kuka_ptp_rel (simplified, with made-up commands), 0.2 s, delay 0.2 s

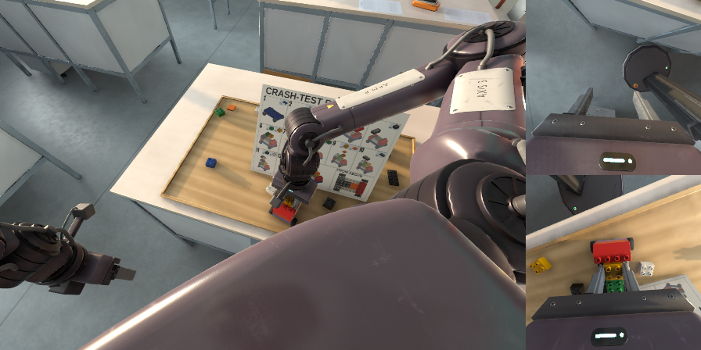R joints 96 65 -125 132 -66 -17 35, 299 -240 88, 0 0 -100, 88 47 0, 31. L joints 117 59 -128 136 -71 -1 -57, 329 224 169, 0 0 -100, -63 -78 0, 74. Torso joints 882. Base. Head -30 59. Camera 113 -34 677, 44 -26 -86, -51 -86 0

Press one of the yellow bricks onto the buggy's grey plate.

R: PTP_REL {A1 -0.14, A2 0.01, A3 -0.06, A4 -0.18, A5 0.18, A6 -0.04, A7 -0.23}
R: GRIP(18.6)
L: PTP_REL {A1 -0.02, A2 -0.09, A3 0.03, A4 -0.12, A5 0.01, A6 0.07, A7 -0.02}
